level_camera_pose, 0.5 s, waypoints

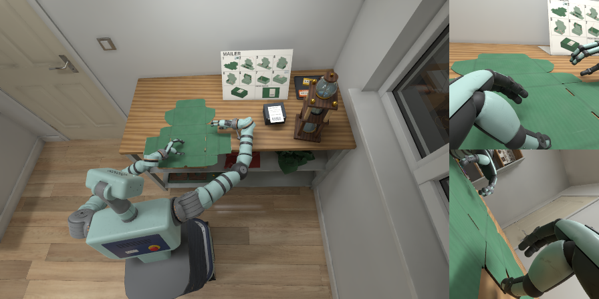R -137 1115 752, -63 71 31, -75 -66 -2, 44, tips 13 11 104, 18 68 105, 4 67 105. L -332 1116 614, 77 62 14, 9 11 -99, 58, tips 13 -4 104, 18 -74 105, 4 -75 105. Base. Camera 2001, -7 88 47, 100 8 0
R466779438437571531425434498044t500500500i500500500m500500500 L417779403577562514509511401058t500500500i500500500m500500500 B500500500

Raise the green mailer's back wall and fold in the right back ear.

Rt500500499 L417783404578561514509511401058i500499500
